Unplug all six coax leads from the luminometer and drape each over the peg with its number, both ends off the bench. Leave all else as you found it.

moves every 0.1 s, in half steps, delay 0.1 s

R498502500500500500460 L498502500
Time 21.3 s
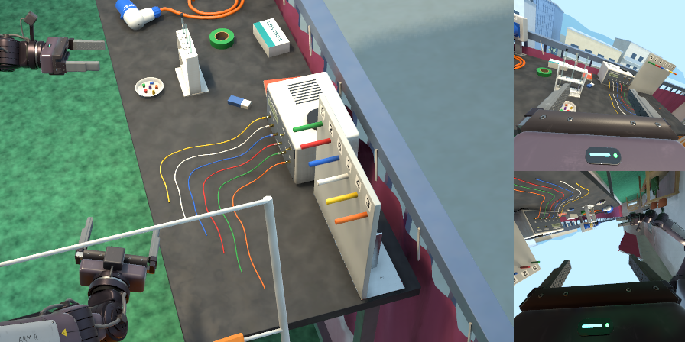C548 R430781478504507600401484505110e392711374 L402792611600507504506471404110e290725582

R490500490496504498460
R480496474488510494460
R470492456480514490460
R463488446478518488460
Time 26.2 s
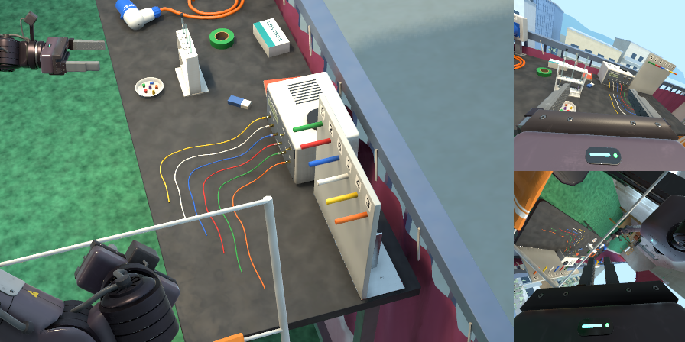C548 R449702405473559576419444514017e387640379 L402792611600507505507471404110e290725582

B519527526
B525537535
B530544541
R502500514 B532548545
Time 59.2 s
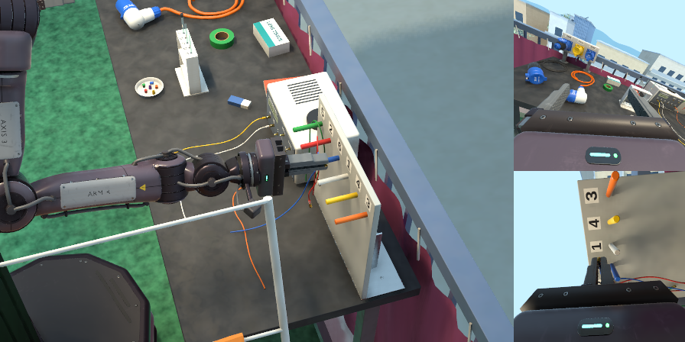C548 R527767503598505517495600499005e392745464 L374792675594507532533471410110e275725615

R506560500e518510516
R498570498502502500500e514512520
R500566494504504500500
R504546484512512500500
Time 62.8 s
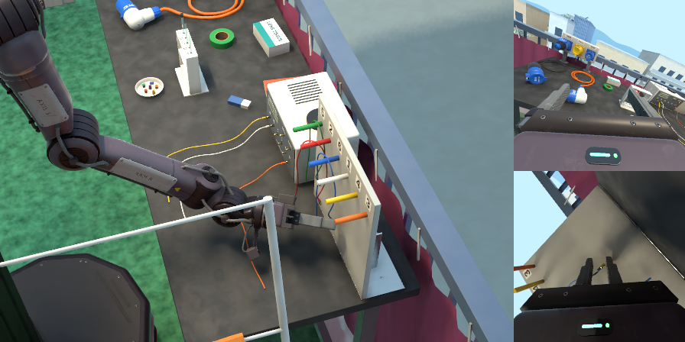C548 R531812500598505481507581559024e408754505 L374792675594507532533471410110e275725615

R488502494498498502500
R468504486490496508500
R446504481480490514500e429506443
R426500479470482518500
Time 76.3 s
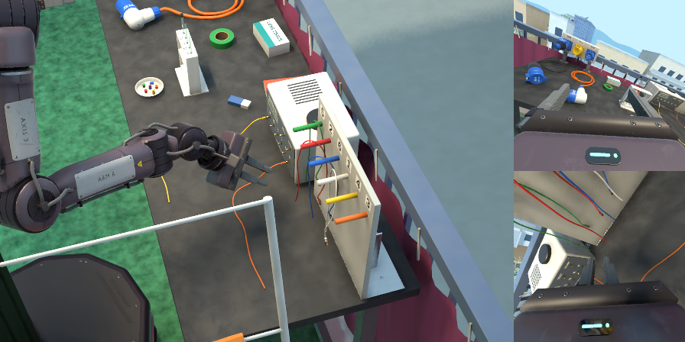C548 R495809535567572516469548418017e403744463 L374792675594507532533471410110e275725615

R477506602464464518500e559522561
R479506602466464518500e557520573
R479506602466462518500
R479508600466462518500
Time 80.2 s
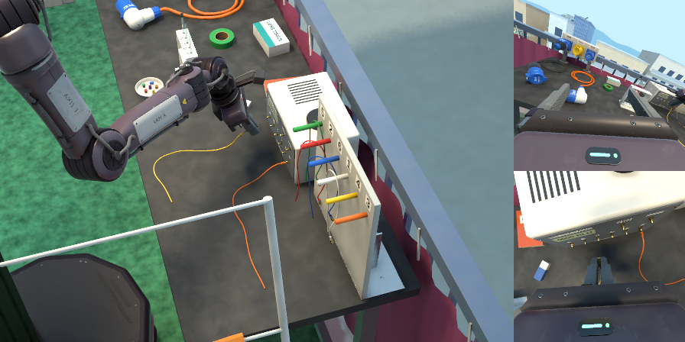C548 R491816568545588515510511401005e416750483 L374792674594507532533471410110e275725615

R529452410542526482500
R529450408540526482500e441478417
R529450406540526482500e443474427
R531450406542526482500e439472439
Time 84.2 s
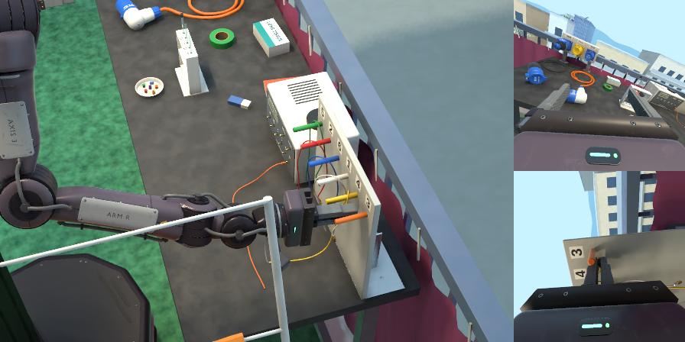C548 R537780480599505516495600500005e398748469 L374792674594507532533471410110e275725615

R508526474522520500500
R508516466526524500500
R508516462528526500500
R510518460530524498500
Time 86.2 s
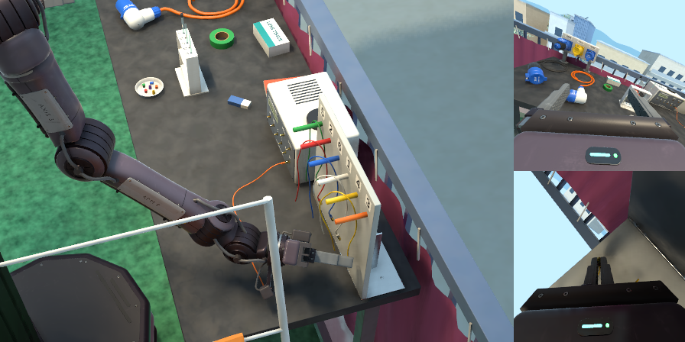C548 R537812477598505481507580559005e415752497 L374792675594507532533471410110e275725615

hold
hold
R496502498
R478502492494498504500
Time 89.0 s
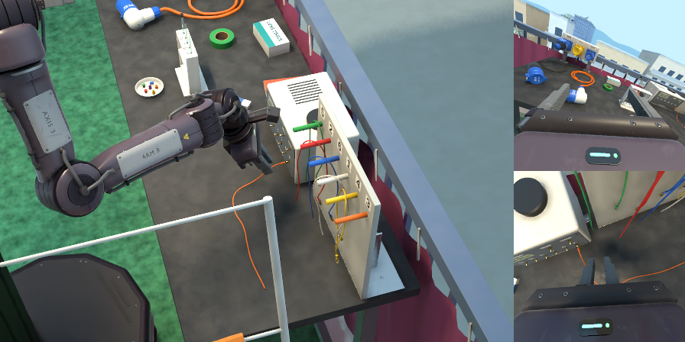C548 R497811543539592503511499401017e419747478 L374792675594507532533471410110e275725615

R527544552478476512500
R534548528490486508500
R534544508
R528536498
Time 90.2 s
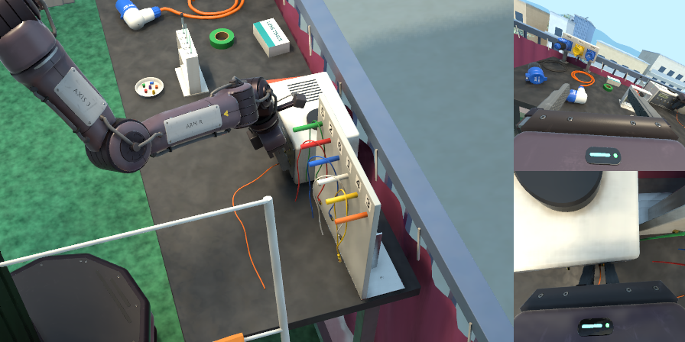C548 R506825553532595496528487405017e431745493 L374792675594507532533471410110e275725615

hold
hold
hold
hold
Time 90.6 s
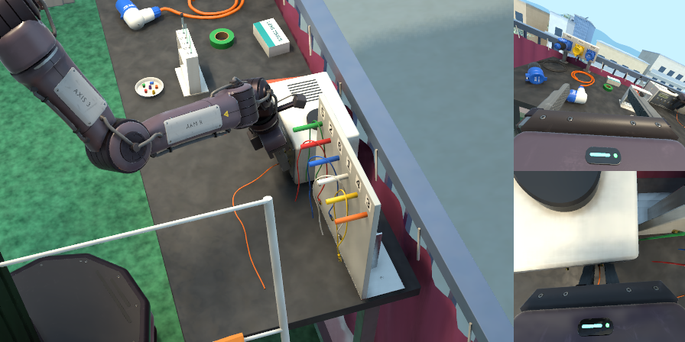C548 R507825552532595496528487405008e431745493 L374792675594507532533471410110e275725615

hold
hold
R492502496
R482502492
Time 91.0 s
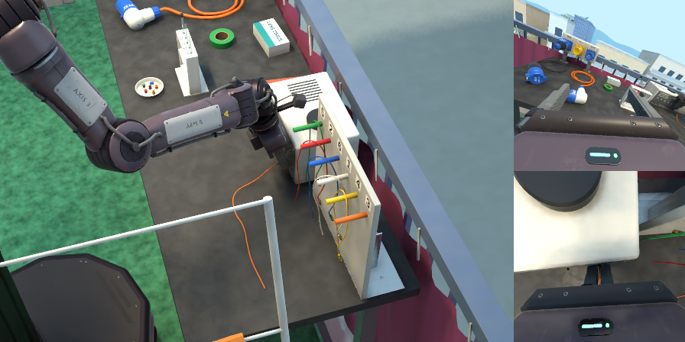C548 R506825553532595496528487405005e431745493 L374793675594507532533471410110e275725615

R464500484500502500500
R450496475504504498500
R466484458518510492500
R493466436534520486500e449494409
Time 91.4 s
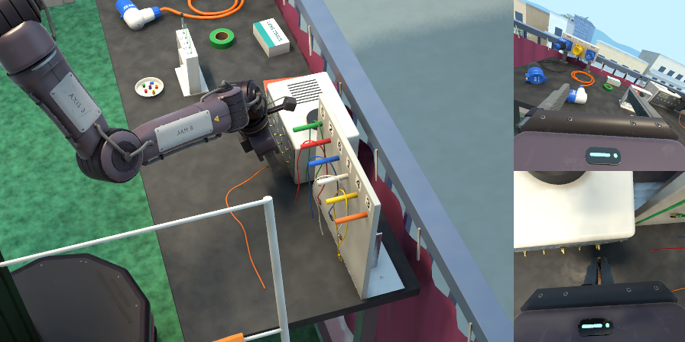C548 R499824549533594498525489404005e423747482 L373792675594507532533471410110e275725614

R517452422544528482500e443484403
R525446418548530479500
R527444418550532479500
R527442416550532477500
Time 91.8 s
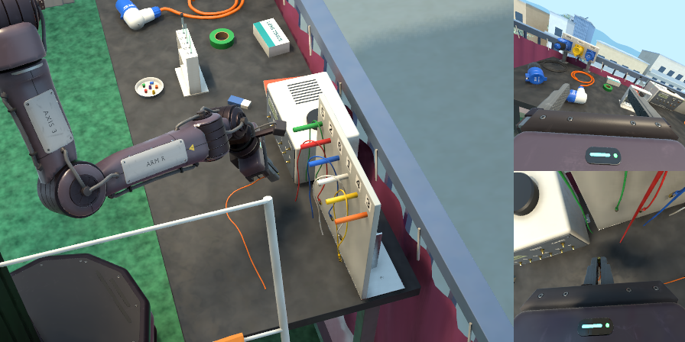C548 R502813532548586520505520402005e409742462 L374792674594507532533471410110e275725615

R527440416550532477500
R527438414550532477500
R527440410550532477500
R527440408550532477500
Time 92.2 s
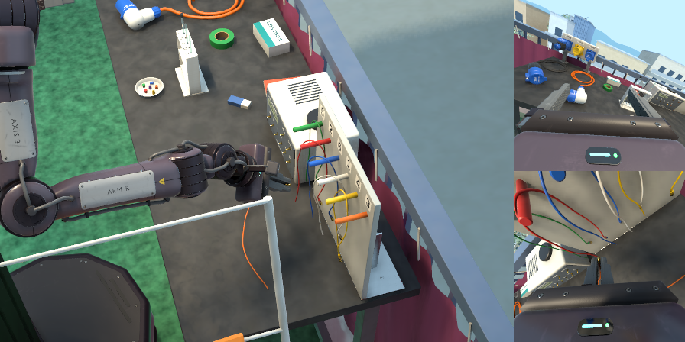C548 R508799513567566535489555417005e392739455 L374792675594507532533471410110e275725615

R527440408552532477500e442498505
R525438406552534477500
R525440404550534477500
R523440406550532477500
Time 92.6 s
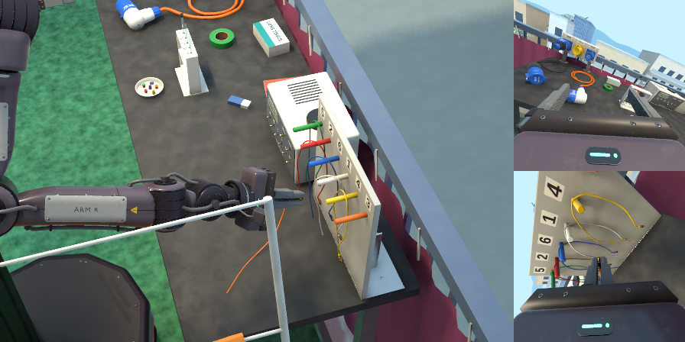C548 R514784493585539536483584448005e382740458 L374792674594507532533471410110e275725615

R523440406550532477500
R523442404550532479500
R519450418542528482500
R513462438530522486500
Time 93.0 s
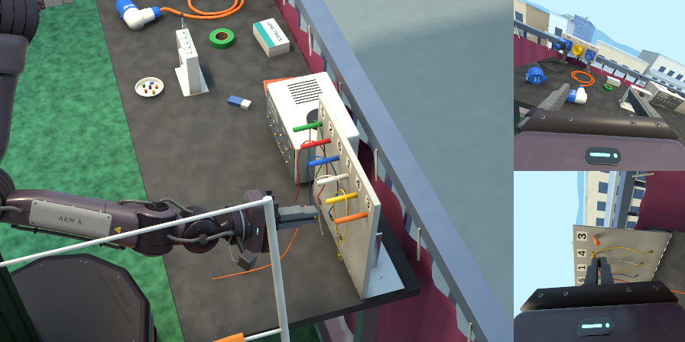C548 R519771472596513524490599487005e379744466 L374792674594507532533471410110e275725615

R506480462518512492500
R502494486508504496500
hold
hold
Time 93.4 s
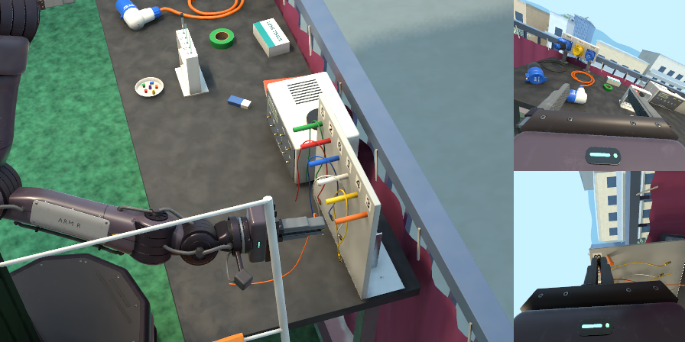C548 R521767465598505517495600499005e380746468 L374792674594507532533471410110e275725615

hold
R502500500
R518500502e516500492
R540502506e536502492
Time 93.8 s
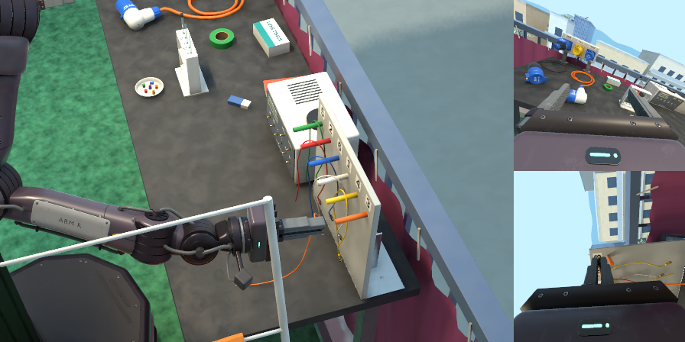C548 R521767465598505517495600499005e381746468 L374792674594507532533471410110e275725615

R558502509
R566502511
R562504509
R548514507
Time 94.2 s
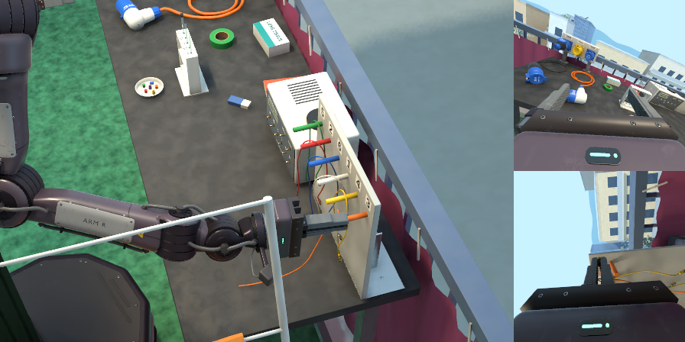C548 R535767468598505517495600499005e394747468 L374792674594507532533471410110e275725615

R526538504
R506560502
R498568498502502500500
R500566494504504500500
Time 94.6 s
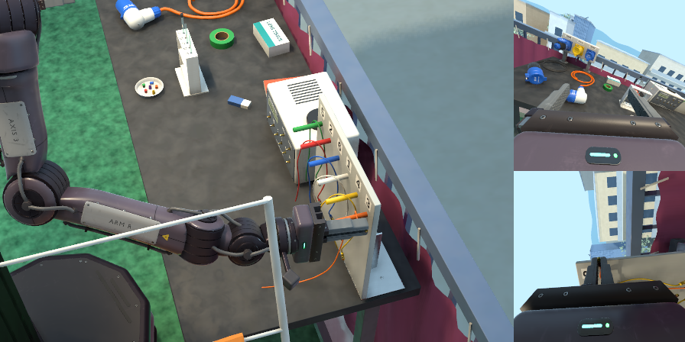C548 R540776469598505517495600499005e401748471 L374792674594507532533471410110e275725615

R504548484512512500500
R508526474522522500500
R508516468528524500500
R508516464528524500500
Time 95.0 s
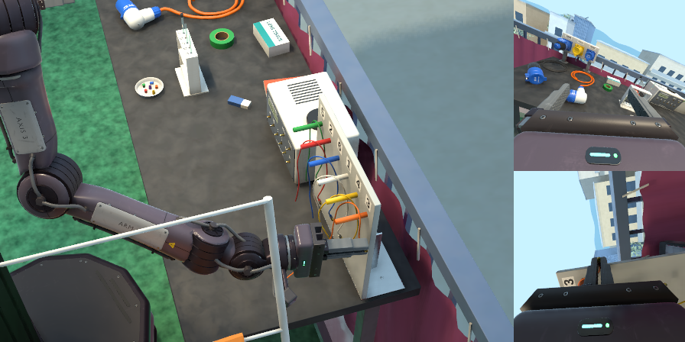C548 R542785465600503506496599512005e405751478 L374792674594507532533471410110e275725615

R510518460528524500500
R512522456530522498500
R512530458532522498500
R510536464532520498500
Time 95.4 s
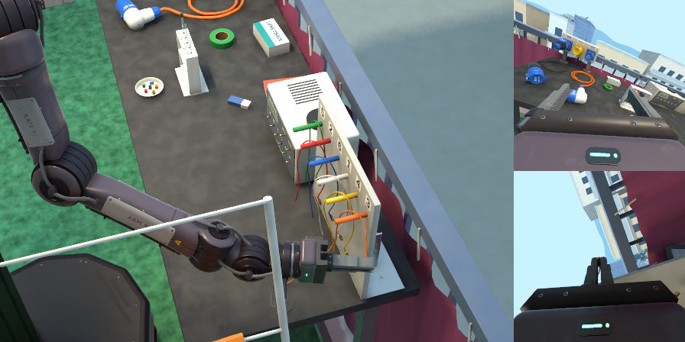C548 R544789456599503490501594534005e412751485 L374792675594507532533471410110e275725615

R502548488528516498500
R492562514524512498500
R484570540520506498500
R481568554516500498500
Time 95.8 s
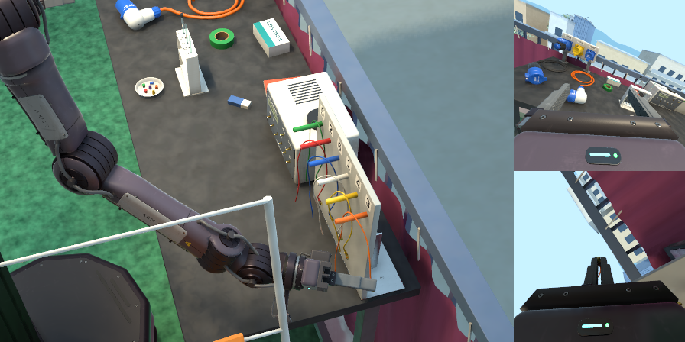C548 R544801456598504479508585553005e419750491 L374792674594507532533471410110e275725615

R483558550512498500500
R488542534508498500500
R494524518
hold
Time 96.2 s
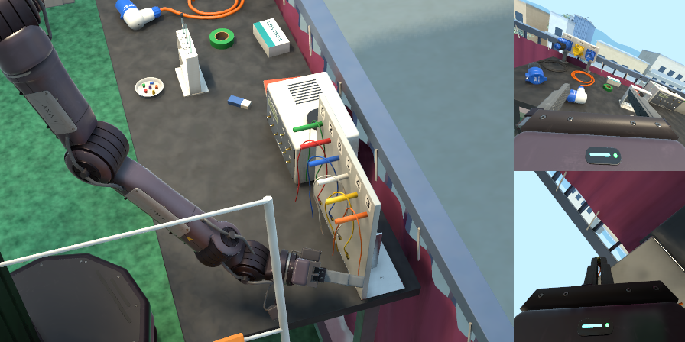C548 R541812465598505481508580559005e423749493 L374792675594507532533471410110e275725615

hold
hold
hold
R500502498500500500519
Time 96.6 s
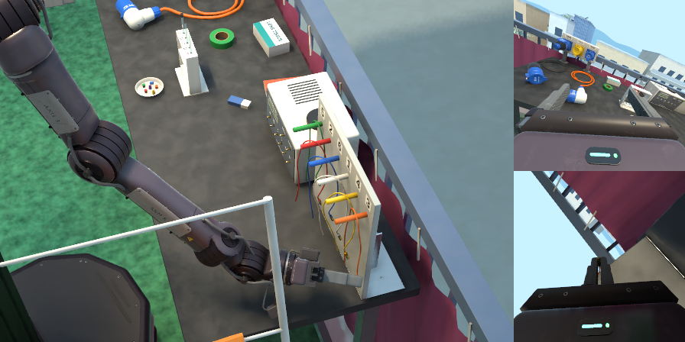C548 R541812466598505481508580559005e423749493 L374792674594507532533471410110e275725615

hold
hold
hold
hold
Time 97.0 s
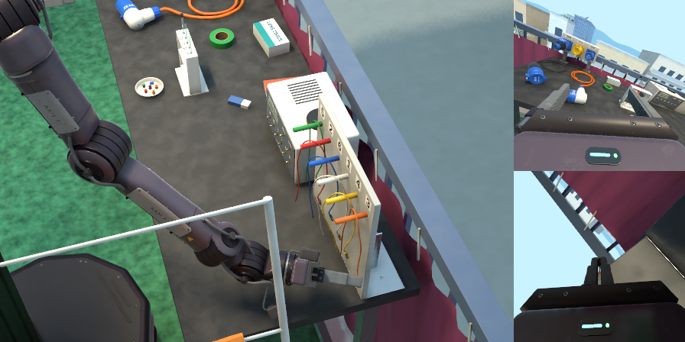C548 R541812465598505481507580559009e423749493 L374792674594507532533471410110e275725615

hold
R496502498
R480502492494498506500
R458504484486494510500
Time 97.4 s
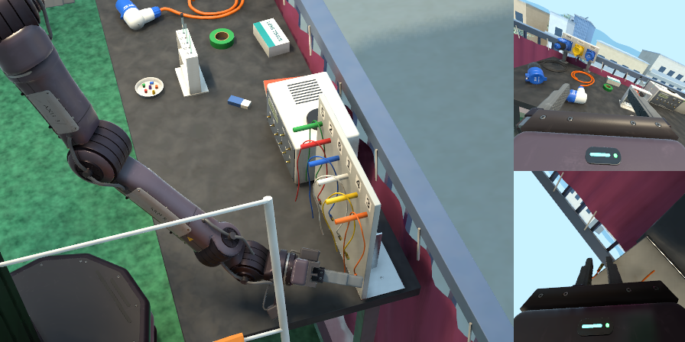C548 R540812465598506481507581559024e419750493 L374792675594507532533471410110e275725615

R434502483478488514500
R418496487474480516521e386516465
R412486513472468512500e381502449
R414476543472456506500
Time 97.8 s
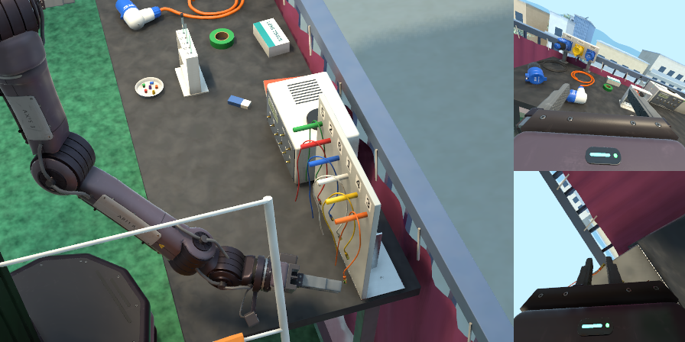C548 R525811463599514491491590543024e396753486 L374792674594507532533471410110e275725615

R419468563474450502500
R421468571478448502500
R423468573478448502500
R425468567480450500500
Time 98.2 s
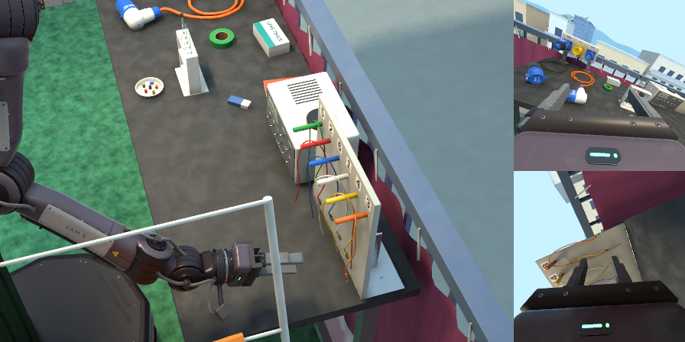C548 R506804476595520524475595519045e377747473 L374792675594507532533471410110e275725615

R439476553484460500500
R458484536490472500500
R480492518494484498500
R494500506
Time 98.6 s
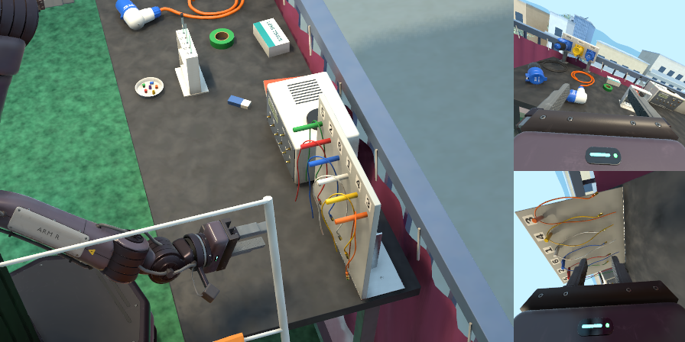C548 R494799487586524546472596501045e371741465 L373792674594507532533471410110e275725615

hold
hold
hold
hold
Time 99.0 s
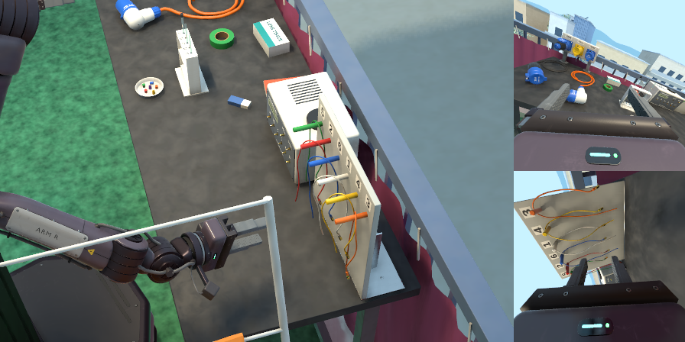C548 R494799487585524547473596501045e371741465 L374792675594507532533471410110e275725615

R502500498
hold
hold
R500502498
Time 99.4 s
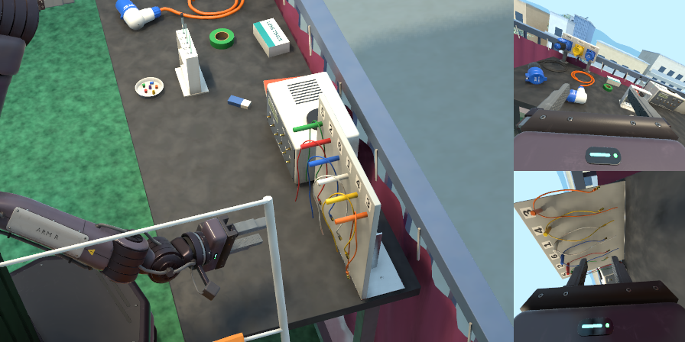C548 R495799487585524547473596501045e372741465 L374792674594507532533471410110e275725615

hold
hold
hold
hold
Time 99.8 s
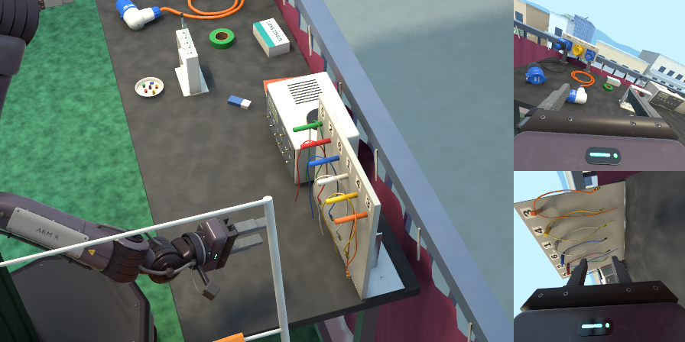C548 R495799487585524547473596501045e372741465 L374792674594507532533471410110e275725615

hold
hold
hold
hold
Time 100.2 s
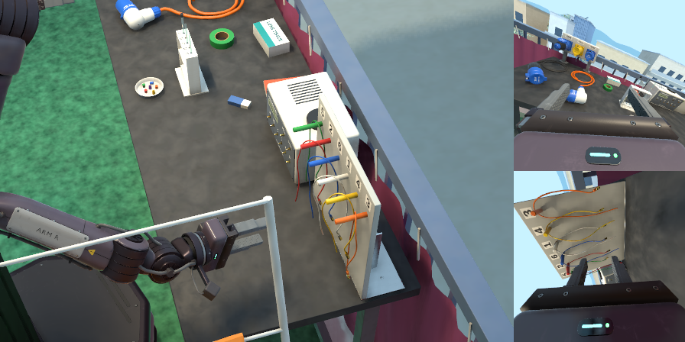C548 R495799487585524547473596501045e372741465 L374792674594507532533471410110e275725615

hold
hold
hold
hold
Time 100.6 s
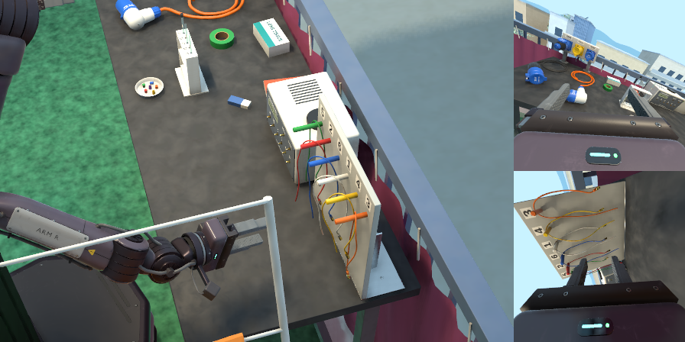C548 R495799487585524547473596501045e372741465 L374792674594507532533471410110e275725615

done
